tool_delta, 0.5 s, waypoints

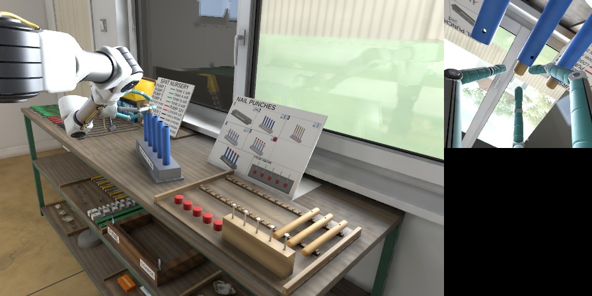R -274 289 1262, 80 6 60, -60 -1 80, 41, tips 0 -29 199, 22 14 199, -22 14 199. Base. Camera 509, 1 34 94, 100 -4 0

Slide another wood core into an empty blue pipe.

R499500490500500500499t500503500i501499500m499499501
